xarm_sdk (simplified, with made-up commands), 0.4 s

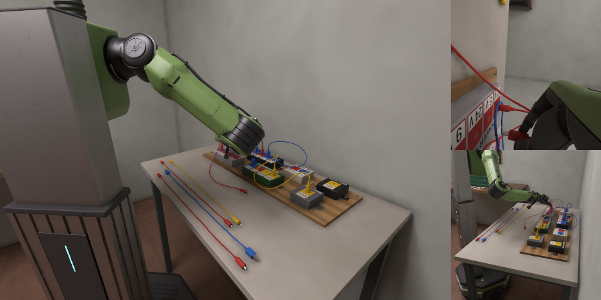R 469 -362 917, 79 -38 -48, 50 86 15, 2, tips 16 35 125, 18 58 126, 6 45 62, -10 40 57. Base. Camera -539 -450 1258, 93 10 -36, 10 -99 -2
arm.set_servo_cartesian([469.3, -361.6, 916.5, 162.8, 60.0, 134.9])
arm.set_gripper_position(14)
arm.move_thumb(16.5, 34.8, 124.5)
arm.move_index(18.1, 57.8, 126.0)
arm.move_middle(6.2, 44.9, 62.3)
arm.move_ring(-10.1, 39.6, 57.2)
base.move(0.0, 0.0, 0.0)

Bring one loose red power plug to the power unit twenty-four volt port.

arm.set_servo_cartesian([469.9, -359.7, 895.4, 168.7, 62.9, 135.6])
arm.set_gripper_position(0)
arm.move_thumb(18.8, 51.8, 119.0)
arm.move_index(19.2, 40.7, 118.7)
arm.move_middle(6.2, 45.0, 62.2)
arm.move_ring(-10.1, 39.5, 57.2)
